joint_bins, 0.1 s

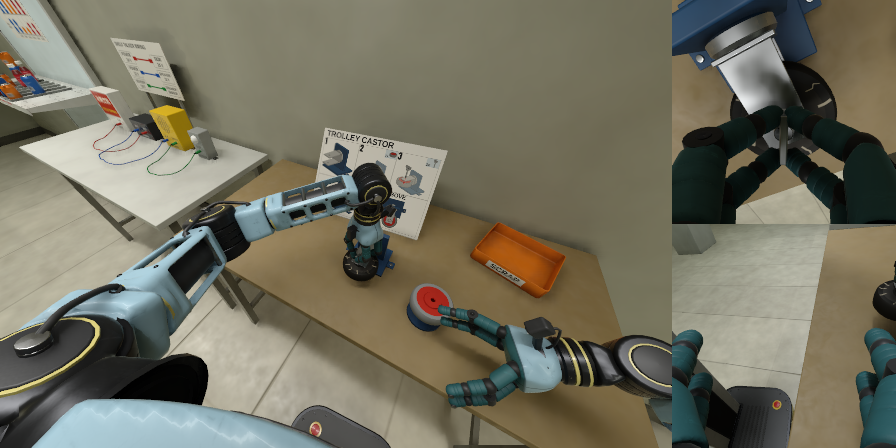R joints 0 70 -18 128 127 -61 21, 307 -109 1013, -16 90 -40, 98 12 -13, 112, tips 19 -66 131, 19 66 131, -19 66 131, -19 -66 131. L joints 65 28 -65 92 -112 102 -66, 490 103 956, 0 0 -100, -55 -84 0, 0, tips 18 7 130, 19 -8 130, -19 -8 130, -19 7 130. Torso joints 734. Base. Camera 128 29 1436, 65 27 -71, 38 -93 0

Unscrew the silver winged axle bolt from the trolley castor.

128 128 128 128 128 128 129 255 128 128 128 128 128 128 128 128 128 128 128 128 130 130 126 129 130 126 132 0 128 128 128 128 128 128 128 128 128 128 128 128 127 128 128 128
